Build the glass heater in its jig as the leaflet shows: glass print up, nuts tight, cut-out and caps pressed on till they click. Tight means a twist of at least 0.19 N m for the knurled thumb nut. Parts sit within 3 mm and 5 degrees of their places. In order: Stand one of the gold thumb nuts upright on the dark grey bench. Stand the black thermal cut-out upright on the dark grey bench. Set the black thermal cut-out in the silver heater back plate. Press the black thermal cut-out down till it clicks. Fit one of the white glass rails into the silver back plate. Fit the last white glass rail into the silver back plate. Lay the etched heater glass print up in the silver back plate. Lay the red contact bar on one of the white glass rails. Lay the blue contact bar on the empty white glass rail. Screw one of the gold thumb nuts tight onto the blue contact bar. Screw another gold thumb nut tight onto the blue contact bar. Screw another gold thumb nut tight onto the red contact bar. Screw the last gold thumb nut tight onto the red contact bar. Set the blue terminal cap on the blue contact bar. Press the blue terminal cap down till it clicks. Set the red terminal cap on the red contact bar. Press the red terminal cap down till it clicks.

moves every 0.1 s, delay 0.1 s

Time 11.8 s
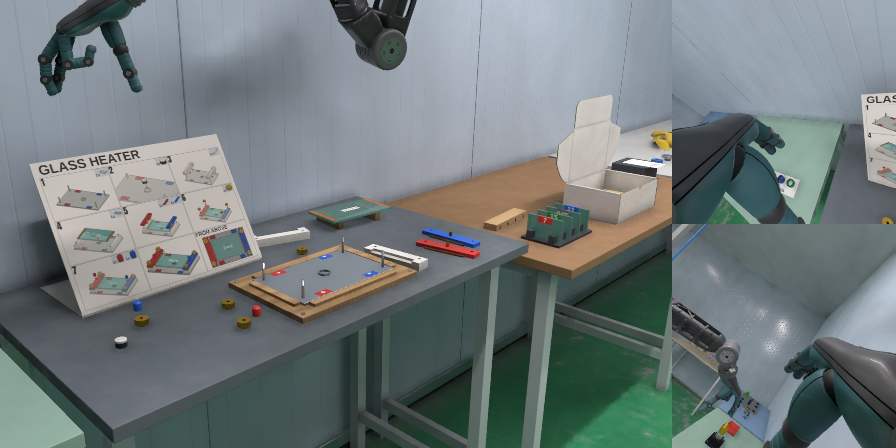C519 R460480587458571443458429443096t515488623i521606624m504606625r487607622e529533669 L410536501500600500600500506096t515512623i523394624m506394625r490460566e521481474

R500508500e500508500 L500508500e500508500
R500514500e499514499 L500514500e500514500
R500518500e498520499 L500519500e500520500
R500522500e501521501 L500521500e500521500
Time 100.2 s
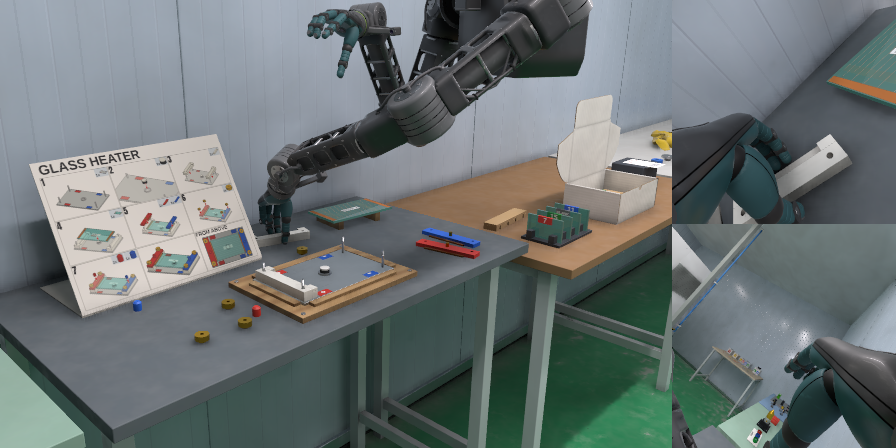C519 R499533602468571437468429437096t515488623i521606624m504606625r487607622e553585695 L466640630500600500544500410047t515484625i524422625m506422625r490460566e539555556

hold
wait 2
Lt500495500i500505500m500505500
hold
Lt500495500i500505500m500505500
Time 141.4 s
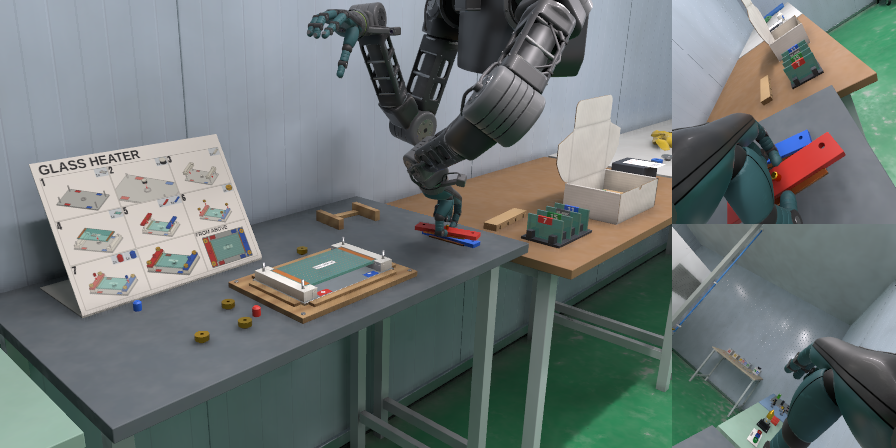C519 R498533603468570437468429437096t515488623i521606624m504606625r487607622e553585695 L564631611500600501449500414019t517478608i517432607m506456565r490459557e567546511

L457468471500460500500m500499499r500499499
L451482467500456500500
L448493465500453500500
L447498464500450500500
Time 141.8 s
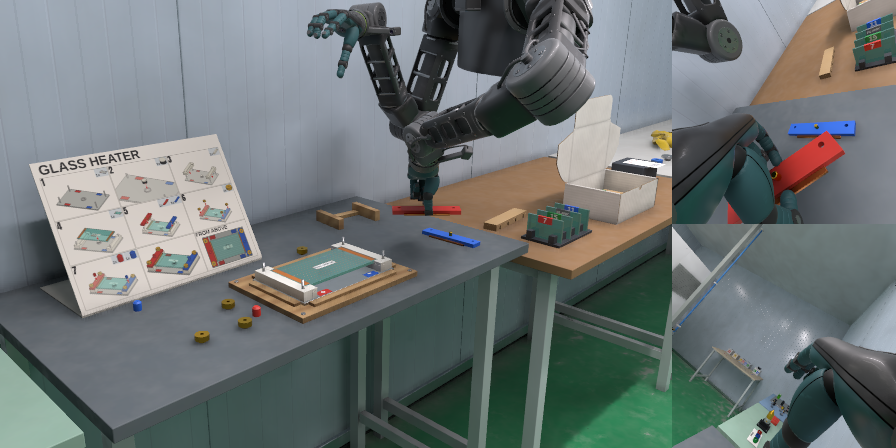C519 R499533602468570437468429437096t515488623i521606624m504606625r487607622e553585695 L548617600499600500501500400019t517478608i517432608m506456563r490457556e581535500

L449501465500449500500
L450501466500449500500
L450501466499448501500
L448501465499447501500e501518507
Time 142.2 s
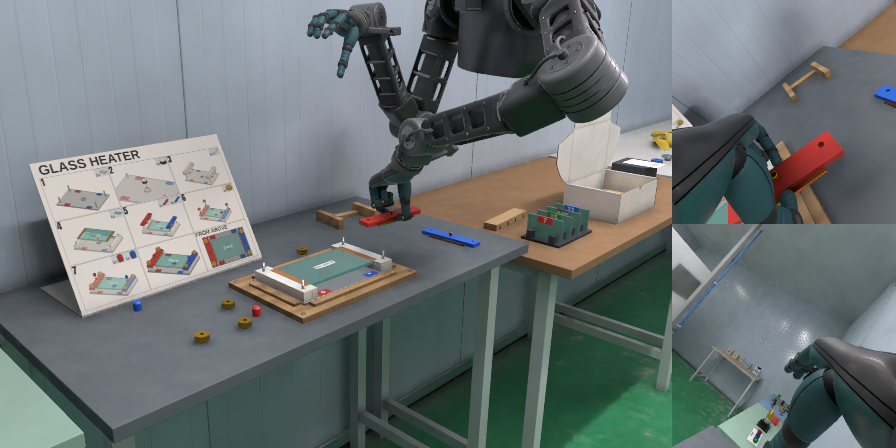C519 R499533602468571437468429437096t515488623i521606624m504606625r487607622e553585695 L527617586500600500565500424019t517478608i517432608m506455563r490457555e591535498

L447501465499447501500e491522511
L446501465499448501500e483525515
L446501464499450501500e477527519
L445501464499452501500e471526523
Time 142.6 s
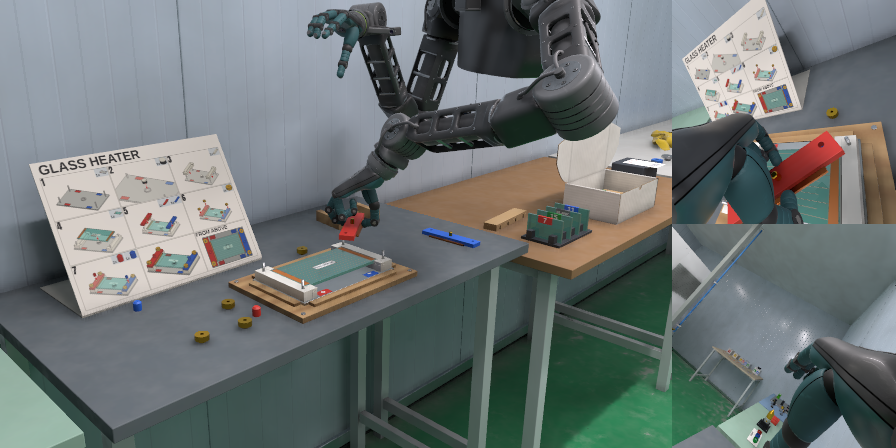C519 R499533602468571437468429437096t515488623i521606624m504606625r487607622e553585695 L505617571500600500599500488019t517478608i517432608m506455563r490457555e588543502

L445504464499456500500e467524525
L447508466499461500500e464521528
L456516471499469500500
L467523479499477500500
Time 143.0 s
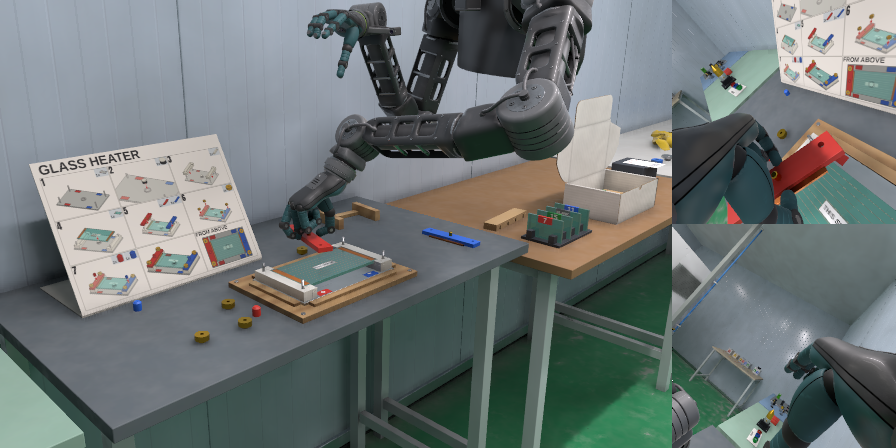C519 R498533602468571437468429437096t515488623i521606624m504606625r487607622e553585695 L483618557500600500588500548019t517478608i517432608m506455563r490457555e576552511

L482525488499486500500
L493521496499493500500
L499513500
L500506501
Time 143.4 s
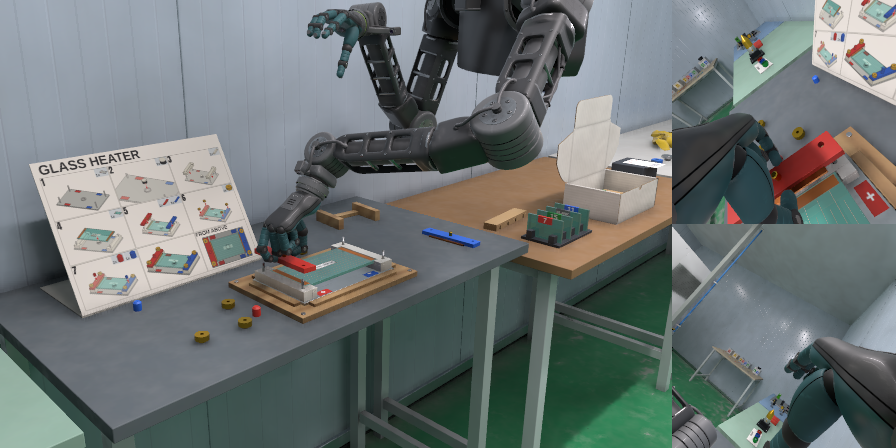C519 R498533602468571437468429437096t515488623i521606624m504606625r487607622e553585695 L474627550500600500574500567019t517478608i517432608m506455563r490457555e569558519

hold
Lt500485493i503514495
hold
L500503501500500499500
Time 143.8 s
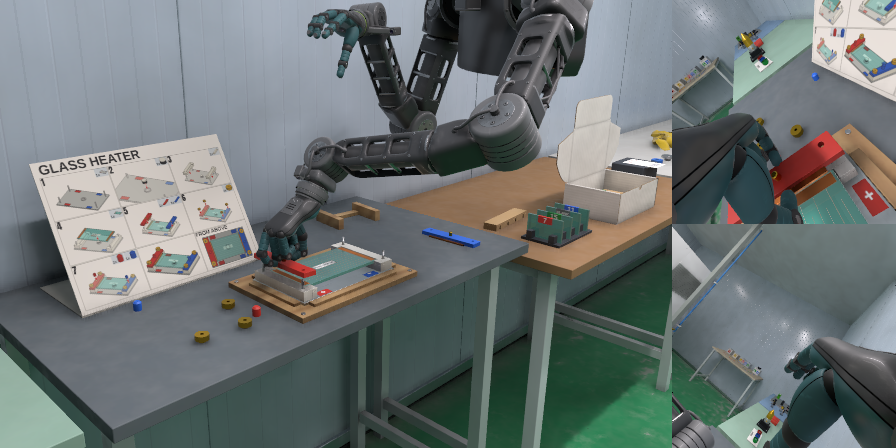C519 R499533602468570437468429437096t515488623i521606624m504606625r487607622e553585695 L474628550500600499574501567019t517478608i517432608m506455563r490457555e569558520

L499505501500500497500
L499507501
L499507500
L500507499
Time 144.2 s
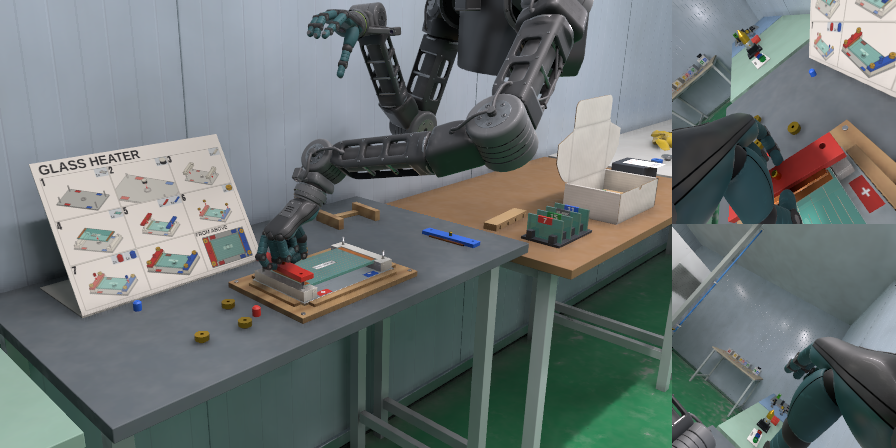C519 R498533602468571437468429437096t515488623i521606624m504606625r487607622e553585695 L474630551502600499574499567019t516477607i519431609m506455563r490457555e568559521

L501508499
L501508500
hold
hold
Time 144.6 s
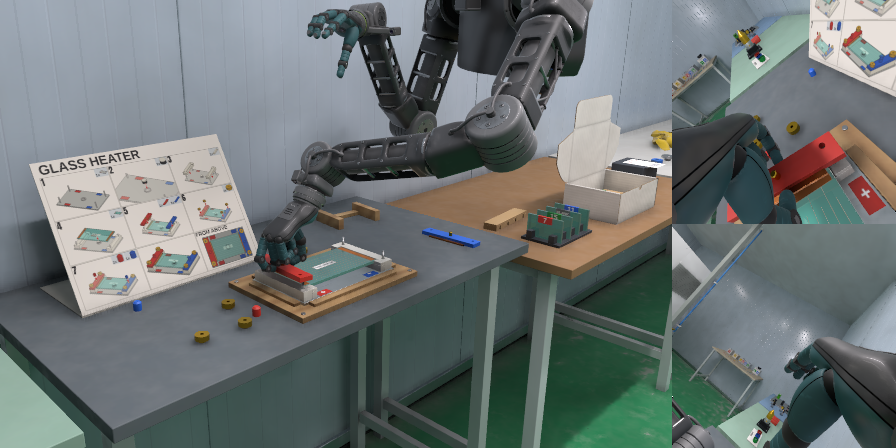C519 R498533602468570437468429437096t515488623i521606624m504606625r487607622e553585695 L473631551502600499574499567019t516477607i519431608m506455563r490457555e568559522

L502507499
hold
hold
L503505499
